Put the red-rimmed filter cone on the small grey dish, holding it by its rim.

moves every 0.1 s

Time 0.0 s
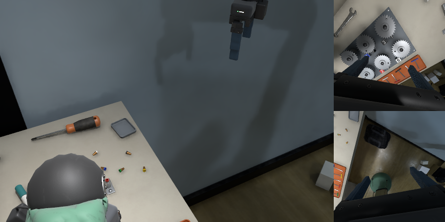C540 R550609438500600500542500591110e673571465 L476634307500600500542500591110e509596186

R501498498500500500460 L501499498
R498499496500500500460
R493500493500500500460
R484503488 L500499499
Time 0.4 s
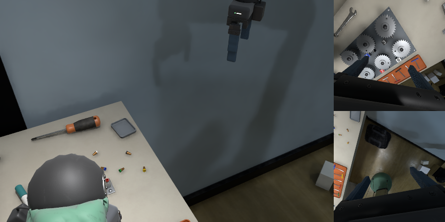C540 R548609436500600500542500591110e672571465 L476634307500600500542500591110e509596185

R474505482
R466507476500500500460
R460509472500500500460e449496488
R457510471501500500460e449496486
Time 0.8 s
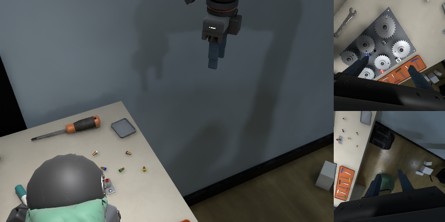C540 R532613426501600500542500591034e656569462 L476635307500600500542500591110e509596186

R458511471501500501473e447499484
R458512471500500501500e448503483
R458512471e446504480
R458514471e447505478 L501498499
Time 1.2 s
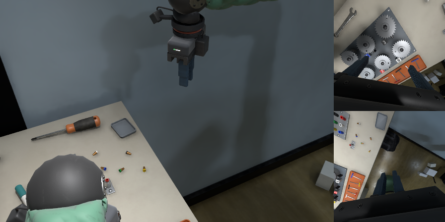C540 R513620413501600500542500591018e636568455 L476635307500600500542500591110e509596185

R458515471
R459515472
R459516473
R460517473
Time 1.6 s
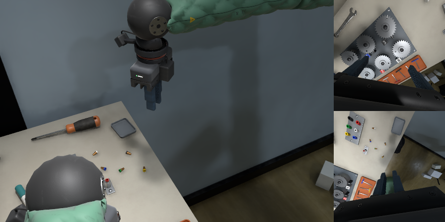C540 R494627401501600500542500591018e617571445 L476634307500600500542500591110e509596185

R461519473e452512469
R461522474e453514467
R462524475e454519466
R466528478e460522468
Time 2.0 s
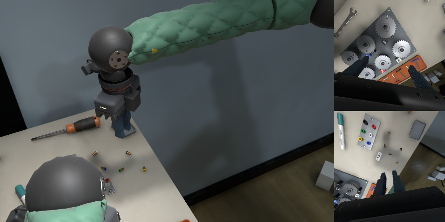C540 R477638389501600500542500591018e599575432 L476635307500600500542500591110e509596185

R469530480
R476531484
R484530489
R492524495
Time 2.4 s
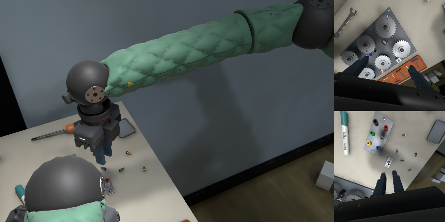C540 R467652382501600500542500591018e588583422 L476635307500600500542500591110e509596185

R498516499
R501508500 L502498501
hold
hold
hold
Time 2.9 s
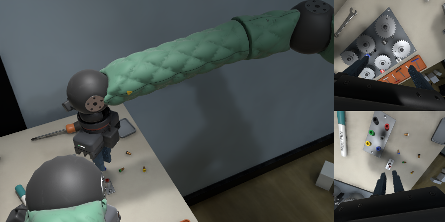C540 R466655382500600500542500591018e587585422 L476634307500600500542500591110e509596185

hold
hold
R503497501
R503497502 L502498500
hold
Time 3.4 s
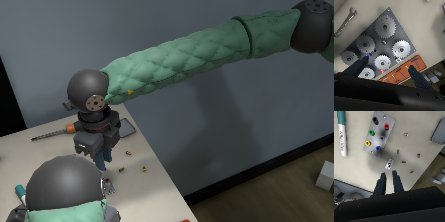C540 R467655382500600500542500591018e588585422 L476634307500600500542500591110e509596185

hold
R502498500
hold
R502502500
R501508501
R501516501
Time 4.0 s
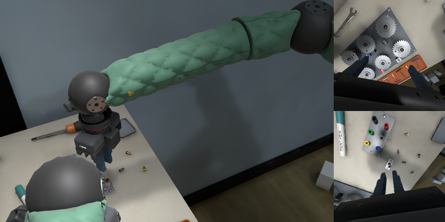C540 R467657382500600500542500591018e588586422 L476634306500600500542500591110e509596185

R501522500
R502522500
R502518500
R501514500 L502498501
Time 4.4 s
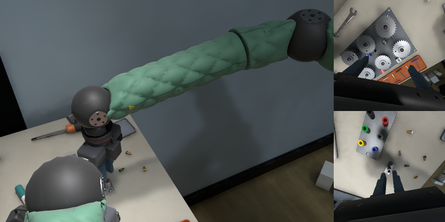C540 R467667383500600500542500591018e587591422 L476635307500600500542500591110e509596185

R502512500
R502508500
R501504500
hold
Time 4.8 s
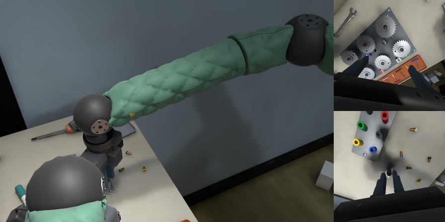C540 R467671382500600500542500591018e587594422 L476634307500600500542500591110e509596185

hold
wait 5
R501498500500500500490
hold
hold
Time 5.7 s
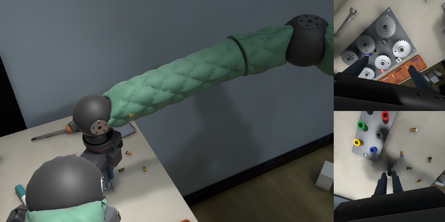C540 R467671382500600500542500591008e586594421 L476634307500600500542500591110e509596185

hold
hold
R502497500
R502494500
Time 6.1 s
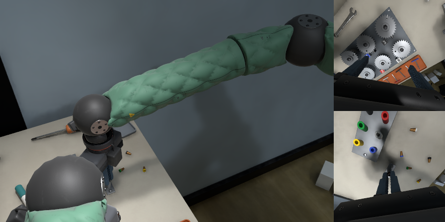C540 R467671382500600500542500591008e586593421 L476635307500600500542500591110e509596185

R502490500
R502487502e494499493
R502486507e495498494
R503488513
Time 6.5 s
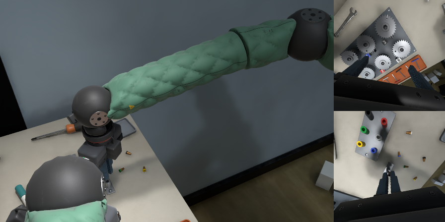C540 R467666384500600500542500591008e587590422 L476635307500600500542500591110e509596185

R504494521
R504496527
R505498531
R505499534
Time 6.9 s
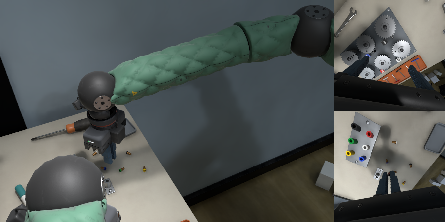C540 R468665396500600500542500591008e591590426 L476634307500600500542500591110e509596186

R505500538
R506501542
R506501544
R506502547
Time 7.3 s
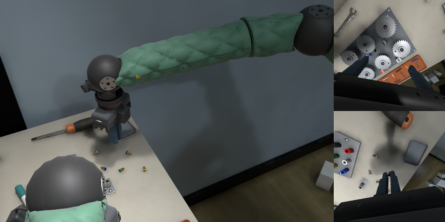C540 R470666416500600500542500591008e595592431 L476634307500600500542500591110e509596185

R506503545
R506504541e497510497
R506504534e493509495
R504503526
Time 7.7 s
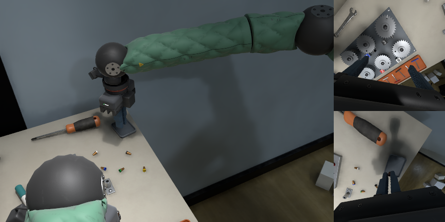C540 R471669432500600500542500591008e598593433 L476635307500600500542500591110e509595185

R503504516
R502502508
hold
hold
hold
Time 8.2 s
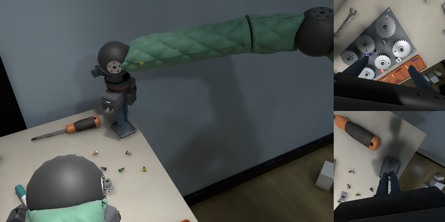C540 R472670435500600500542500591008e598595434 L476634307500600500542500591110e509596185

R501499500
R501500500
R502503500
R502505500
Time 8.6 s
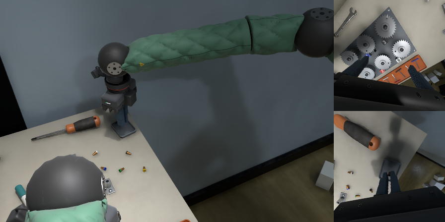C540 R472671436500600500542500591008e598595434 L476634307500600500542500591110e509596185

R502505500
R501504500
R501503500
hold
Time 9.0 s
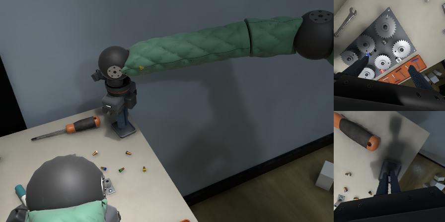C540 R471673436500600500542500591008e598597433 L476634307500600500542500591110e509596185

hold
R502499500
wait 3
R501499500500500500514
hold
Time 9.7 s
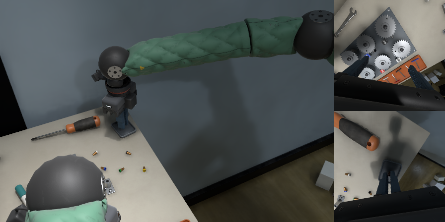C540 R471673436500600500542500591008e598597433 L476634307500600500542500591110e509596185

hold
hold
hold
R502493499
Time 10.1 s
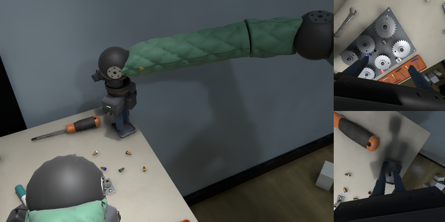C540 R471674436500600500542500591022e598597433 L476635307500600500542500591110e509596185

R502487499
R501475500
R501464500
R501458500
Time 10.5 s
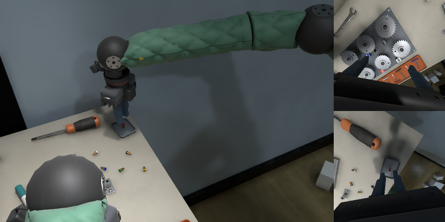C540 R471664435500600500542500591022e599592434 L476634307500600500542500591110e509596185

R502456500
R502465500
R501477500
R501489500
